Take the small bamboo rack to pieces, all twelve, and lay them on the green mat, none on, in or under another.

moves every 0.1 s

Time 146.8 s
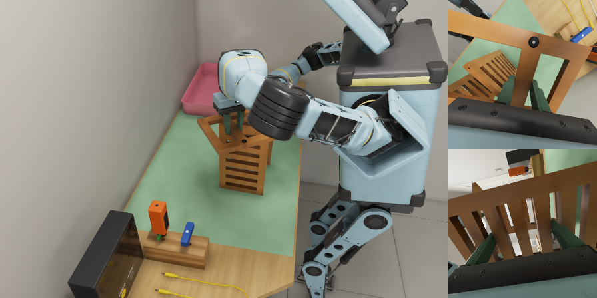C540 R531704526477503403498600504102e604671615 L509664466500600500407500463030e530597393

R510481515510491507500 L494498485500518499500
R512483517511489507500 L494499486500518499500
R512487518512489508500 L494499486500518499500
R512490518512489508500 L494498486500518499500
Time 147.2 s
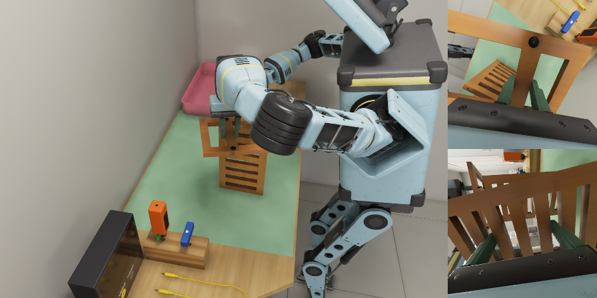C540 R536698533491519402485597520102e605659620 L507664460499600500400499490030e531601388

R512494518512489508500 L494499486500517498500e503505491
R512497519512489508500 L495504486500517498500e503505491
R512500519512489508500e500482505 L496520490501514499500e499511493
R511502519512489508500 L498538494500509499500e494518497
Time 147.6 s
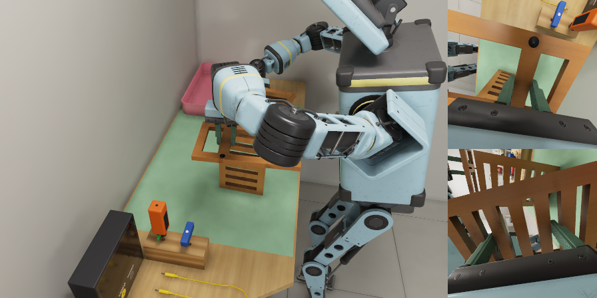C540 R541697541504537407470589534102e605651623 L504668454500600500401500515030e532605383

R510502520512489508500 L500547498500505499500e491520502
R511507520512489507500 L501552500e489519507
R511508520512490507500 L502552502
R511509519512490508500 L502551503
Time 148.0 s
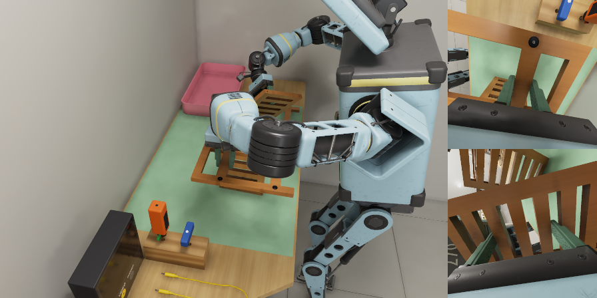C540 R545699549512552416455579542102e606646624 L503688454499600500402499520030e528614385

R509510517512489508500 L502551503
R508512514512489508500 L502552503500500498500
R504514510512489508500 L502552502e489532511
R503516507513489507500 L502552503
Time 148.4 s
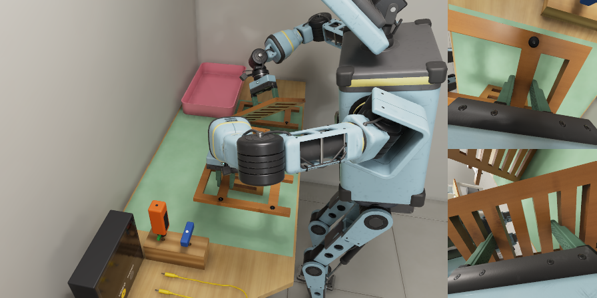C540 R548706556517571431437562548102e606643624 L504714455500600500402500520030e522625389

R501517504513489507500 L502552503
R500518503512490508500 L501550503
R500520503512490508500 L502544503501500499500e497534511
R500521504512489508500 L502537502e499530509
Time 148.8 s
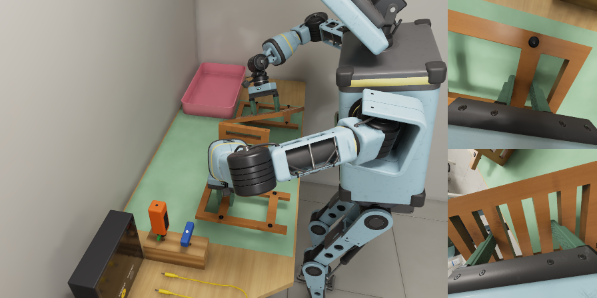C540 R549713558518583447425547547102e602643623 L504735456500600500402500520030e519639394

R500521503512489508500 L501527501e499520509
R500523503513490508500 L501520500
R500524503513490507500 L501515500
R499524504513489507500e486501493 L501512500
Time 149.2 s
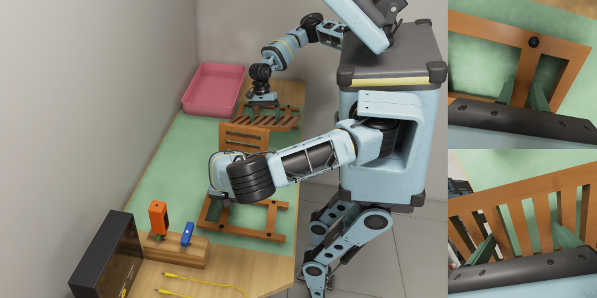C540 R548725559514594469412526540102e597643620 L504748456499600501402499520030e519646397

R499525503512489508500e485501492 L501506500
R499525504512489508500 L500500500499500499500
R499525504512490508500
R499524503512490507500
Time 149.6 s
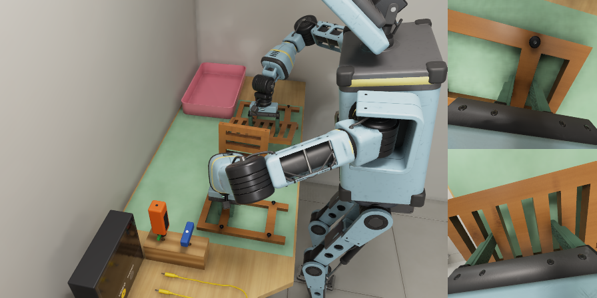C540 R548735561508599486405511529102e591645617 L504750456500600500402500520030e519647398

R499520502509492506500
R500517501506495504500
R500516501504498502500
R500515500
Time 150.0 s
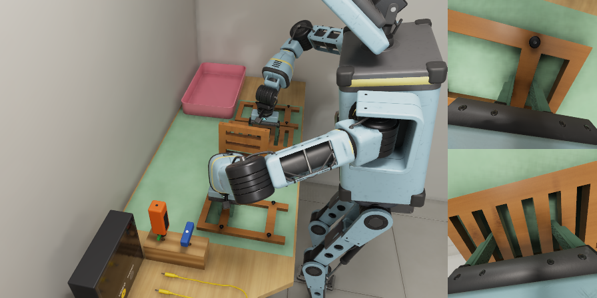C540 R547746562501600500402501520102e587649613 L504750456500600500402500520030e519647398

R500514500 L501499500
R500511500500500501500
R501506500
hold
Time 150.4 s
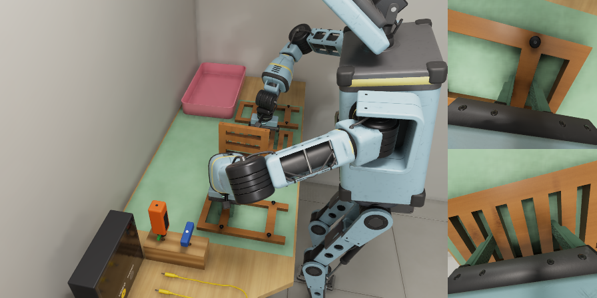C540 R547750562500600500402500520102e587652612 L504750456500600500402500520030e519647398

hold
L500498500
hold
L500500500
L500502500
R500498500 L500498500
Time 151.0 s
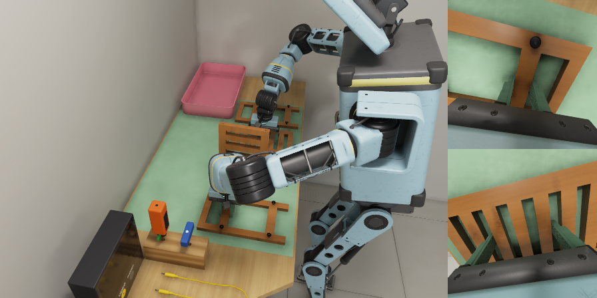C540 R547750562500600500402500520102e587652612 L504750456500600500402500520030e519648398

hold
hold
hold
hold
hold
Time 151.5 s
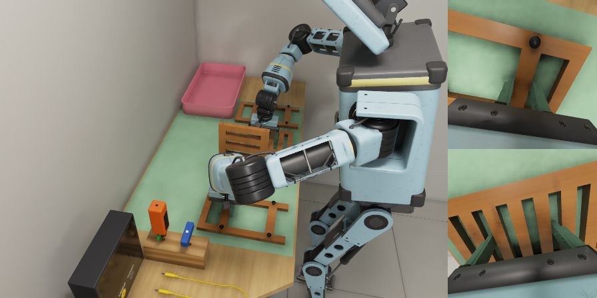C540 R547750562500600500402500520102e587652612 L504750456500600500402500520030e519648398

R500499500
R500501500 L500498500499500499500
R500502500
R500498500 L500498500500500499500
hold
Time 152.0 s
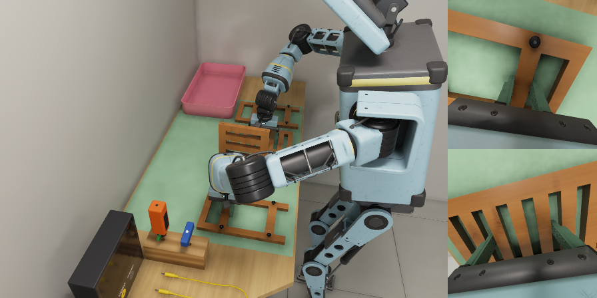C540 R547750562500600500402500520102e587652612 L504749456500600499402500520030e519648398

hold
L501498500
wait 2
R501500500 L501500500
R501502500500500500510 L501502500500500500516
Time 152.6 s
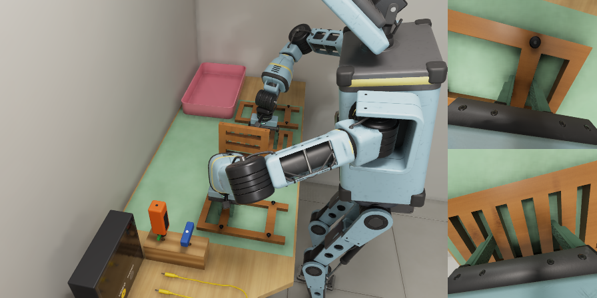C540 R547750562500600500402500520102e587652612 L504750456500600500402500520030e519648398

R501502500 L501502500
hold
R500501500
R500499500 L500499499
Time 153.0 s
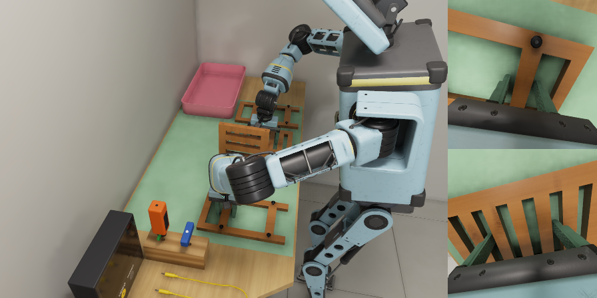C540 R547751562500600500402500520110e587652612 L504750457500600500402500520046e519648398

R500492500 L500492499
R500483500 L500483500500500500509
R500468499498502499500 L500469500500498500500
R501458498496504497500 L501458500500495500500
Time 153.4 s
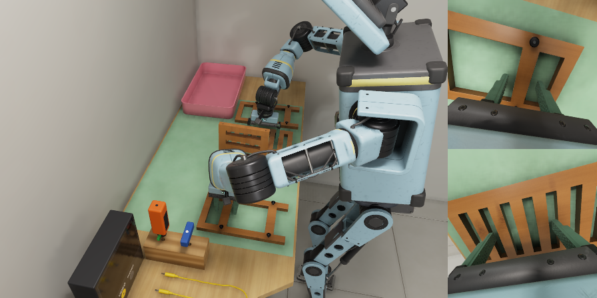C540 R547743561501600499402501521110e588649614 L505743456500600500402500518055e519644396

R499459492491507495500 L501450500500492500500
R497468484486511492500 L502449500500489500500e505473487
R494479476483515489500 L502449500499488500500e505472489
R491487470481516488500 L502448500499488500500e506474489
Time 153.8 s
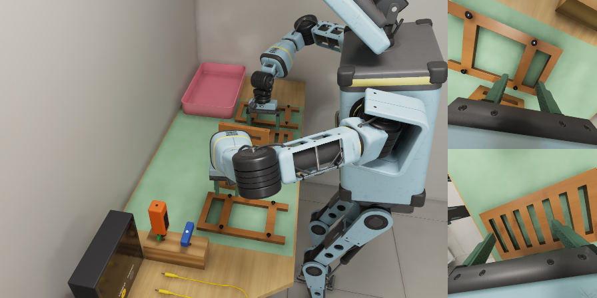C540 R546729555510597480408517535110e591644616 L505721457499600500400499504055e522633390

R490491467480517488500 L502449500500487500500e507477488
R490489467479517488500 L502449500500487500500e507477491
R490489468479517488500 L503448500499488500500
R489489469480517488500 L503448500499488500500
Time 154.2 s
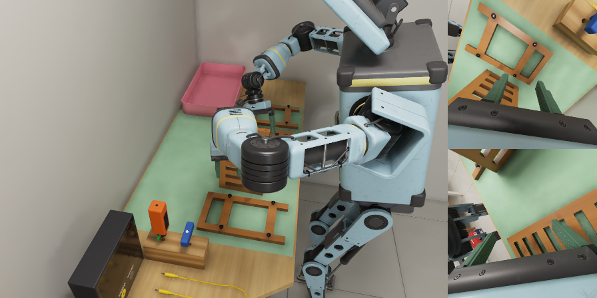C540 R542725541518584448424545547110e589651614 L506698457499600500401499485055e525623385

R489489469480517488500 L502449500500488499500
R489488469480517488500 L502449501500488499500
R488488470479517488500 L502449501499487500500e506476501
R488488471479518488500 L503449503499486500500e506474503
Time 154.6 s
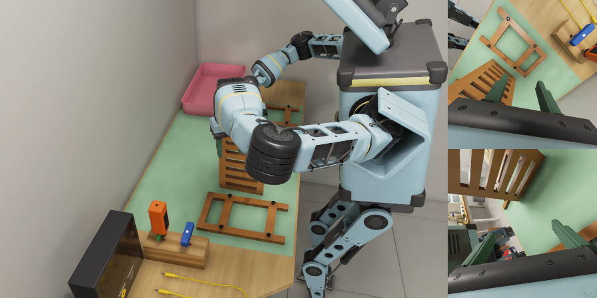C540 R537720527515561422448572546110e589660611 L508676457500600500406500467055e528614384

R488488472480518488500 L504450508500483500500e505475507
R487487473480517489500 L506453513500480500500
R486487473480517489500 L509460520499477500500
R488490474480517488500 L511471528499474500500
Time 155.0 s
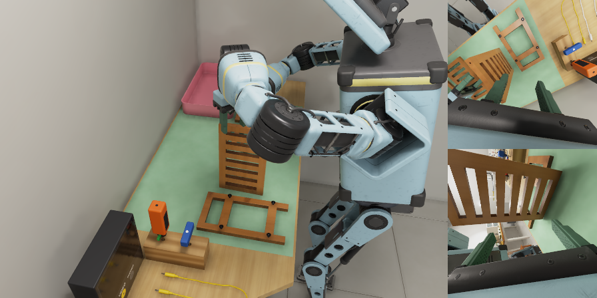C540 R532714515501533406473591531110e592671608 L510656463500600500420500441055e529603389

R487489476480517488500 L513484536500472501500
R487489476480517489500 L515496541500471501500e495480537
R488490479483515490500 L514505541500472500500e496482538
R490492482486512492500 L513510538500473500500e495489537
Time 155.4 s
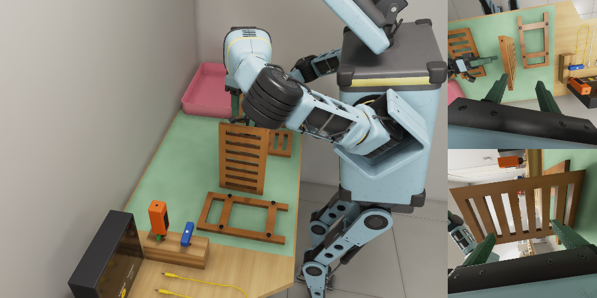C540 R526710505481507402495600508110e596683603 L516652480500600500451500413055e527595404

R492494483491507495500 L509523527500478501500e493500527
R495498484496503498500 L506535515500485500500e493506516
R496498490 L502531505501491500500
L500523501
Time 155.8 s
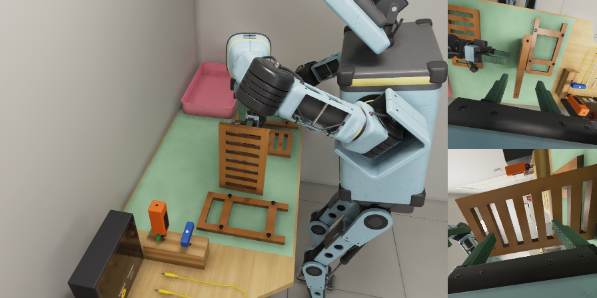C540 R523708499474500403500600500110e596687598 L519664488500600500474500404055e524595413

L500512500500499500500
L501503500
hold
hold
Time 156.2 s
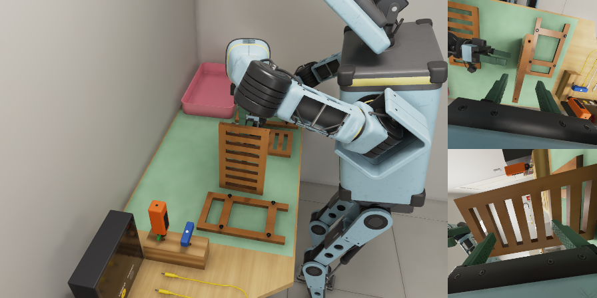C540 R524708499475500403500600500110e596687598 L519667488500600500475500403055e524597413

hold
hold
L500507501
L500514501501499500500
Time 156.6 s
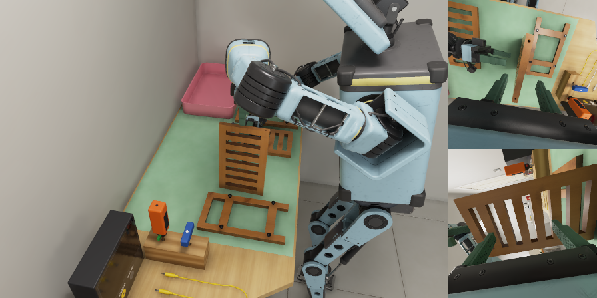C540 R524708499475500403500600500110e596687598 L519668488500600500475500403055e523597413

L500521501
L499523500
L500521501
R499500499 L500516500500500500460
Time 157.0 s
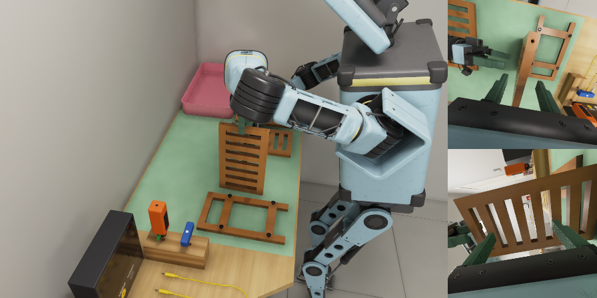C540 R524708499475500403500600500110e596687598 L519677488500600500476500403055e521602414

R498500494 L500509500500501500460
R497500489500501500500 L500502500500501500462
R495500485 L500499500500500500500
R495500483
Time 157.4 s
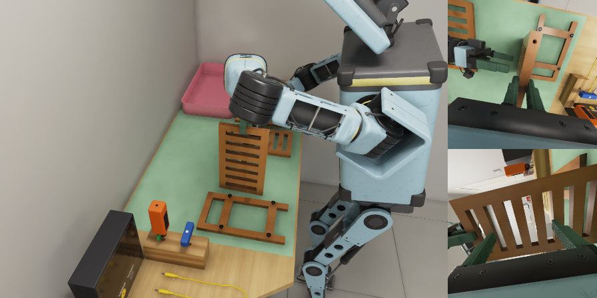C540 R522708495474500403500600500110e594688595 L519679488500600500475500403016e521603415

R495500483
R496500485e490500493
R496500487
R497500489
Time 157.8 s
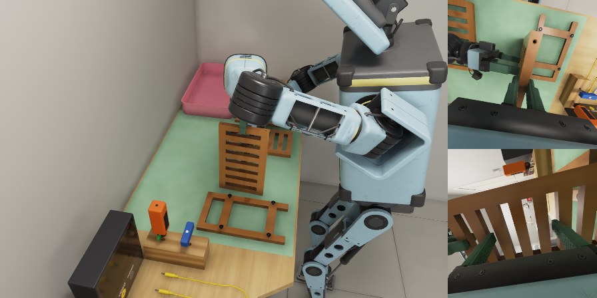C540 R520708488474500403500600500110e590689592 L519679488500600500475501403016e521603415

R498499494
hold
hold
R500501500500500500460
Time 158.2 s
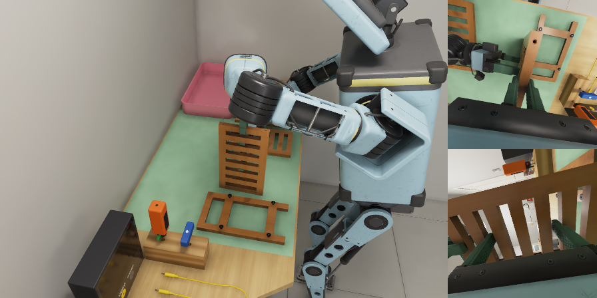C540 R520708486474500404500600500110e589689591 L519679488500600501475501403016e521603415

R500501500500500500460
R500500500500500500464
hold
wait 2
L500499500500500500534
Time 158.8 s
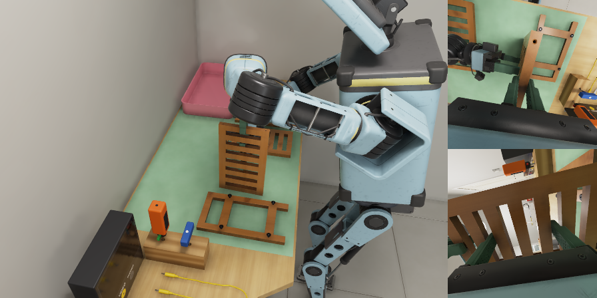C540 R520708487474500404500600500102e589689591 L519679488500600500475501403016e521603415

hold
hold
hold
L500501500
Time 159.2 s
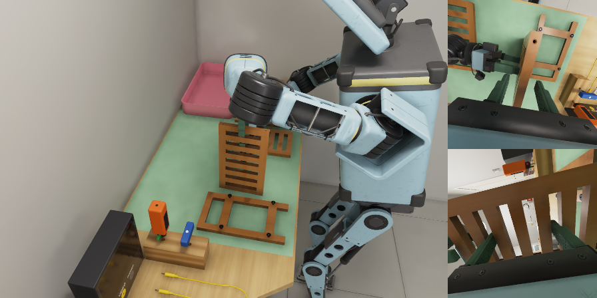C540 R520708487474500404500600500102e589689591 L519679488500600501475501403050e521603415

hold
L500496500
L500487500
L500474500
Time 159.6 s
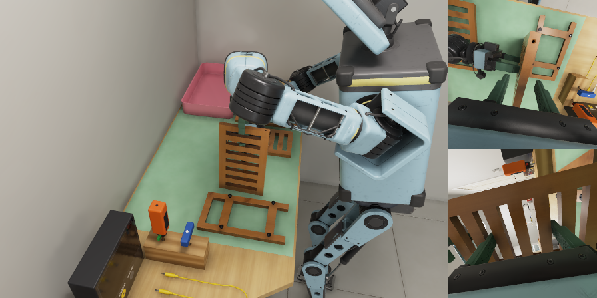C540 R520708487474500404500600500102e589689591 L519675488500600501475501403050e521602414

L500460500e510481496
L497463493
L492484479499499500500
L488509467499498500480
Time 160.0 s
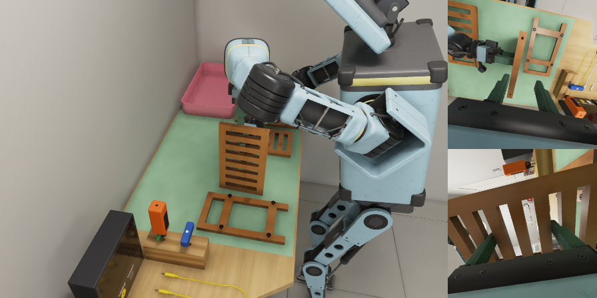C540 R520708487474500404500600500102e589689590 L517665482500600500476500403049e525597409

L486525463
L486535463
L486539464500499500500
L487540466e503521472
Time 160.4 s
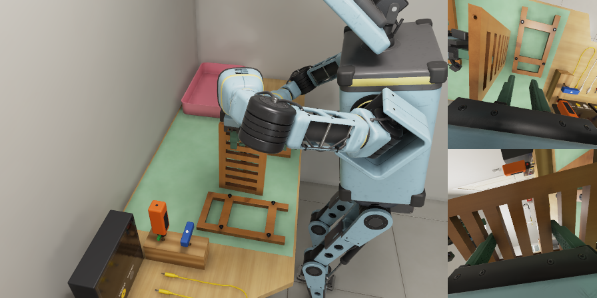C540 R520708487474500404500600500102e589689590 L511680466500600500478500403030e525606395

L488542467e503521476
L488543470500499500500e503522478
L489545472
L489546473e503531481
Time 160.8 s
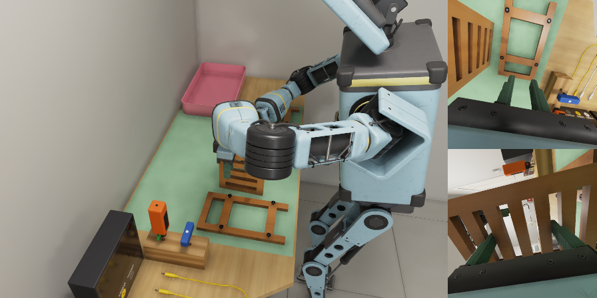C540 R520708487474500404500600500102e589689591 L506699453500600500478500402030e526615386

L490547474500499500500e503533483
L490547475e504532484
L490547476e504531488
L492549480501499500500e502528493
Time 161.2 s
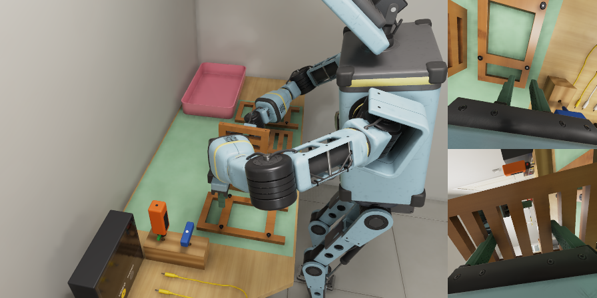C540 R520708487473500404500600500102e589689591 L502718443500600499479499402030e528630379

L494549487e499522501
L497544493
L499531498
L500518500
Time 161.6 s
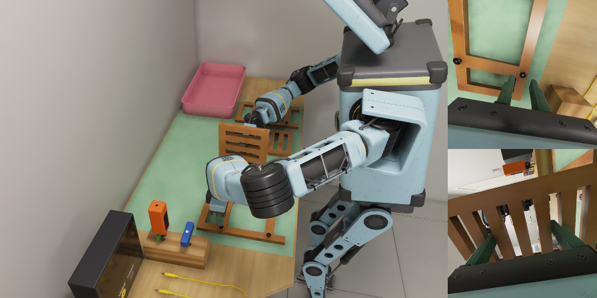C540 R520708487474500404500600500102e589689591 L501737439500600500480500402030e527638381

L500507500e500507500
hold
hold
hold
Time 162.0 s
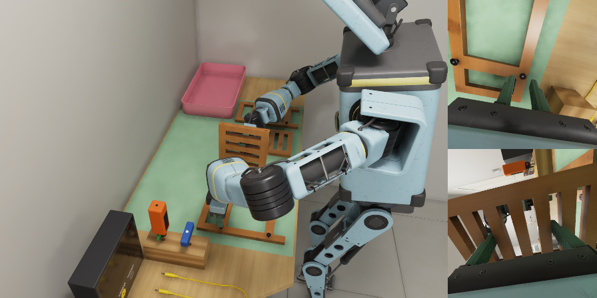C540 R520708487474500404500600500102e589689591 L501738439500600500480500402030e527640381

hold
R500497500500501499500
R500490500
R500483502502502496500
R500480504504505493500
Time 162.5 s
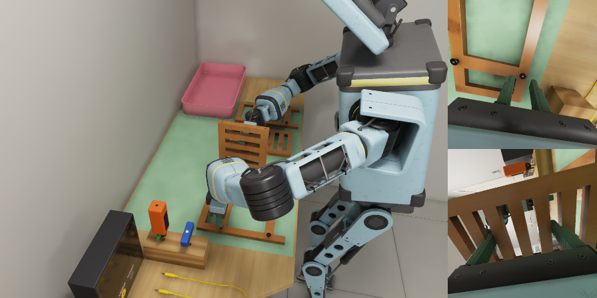C540 R520705487472503404503600502102e588686593 L501738439500600500480500402030e527640381

R500481505506508490500
R500482506506510489500
R500484507507510488500 L500500500
R500490507507510487500
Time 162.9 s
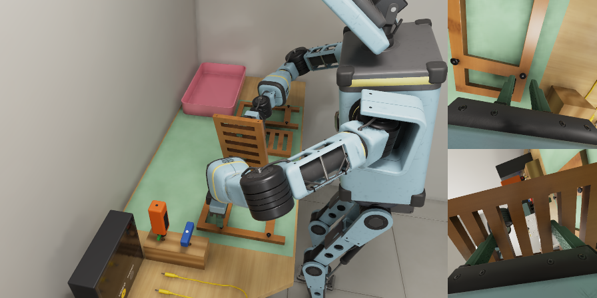C540 R520698489460519410521597511102e583669602 L501738439500600500480500402030e527640381

R500494508507510487500
R501497508507510487500
R501499508508510488500
R501502508508511488500
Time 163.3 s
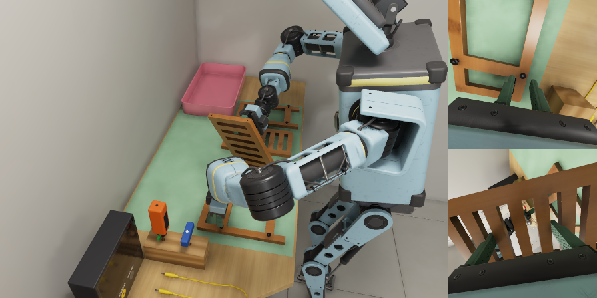C540 R520697493452538421542589517102e575648603 L500738439500600500480500402030e527640381

R501504507508511487500
R502506508508510487500
R502508508508510487500
R502510509508510487500
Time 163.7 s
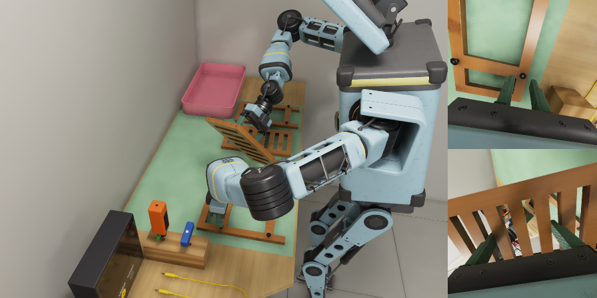C540 R520701497450557435562576519102e569631597 L501738439500600500480500402030e527640381

R502512508508510487500
R503514508507511487500
R503516508507511487500
R503517509508510487500
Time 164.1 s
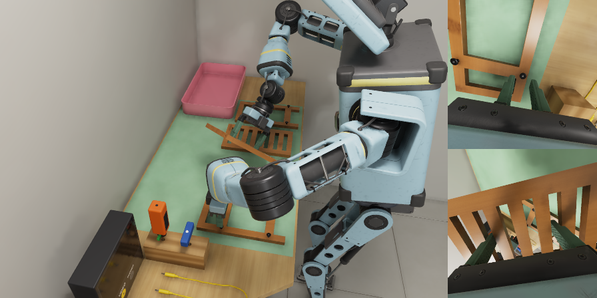C540 R522707500454573450578560516102e564620587 L501738439500600500480500402030e527640381

R503518509508510487500
R504520509508511487500
R504522509508511487500e491496476
R504523508508510487500e491507482
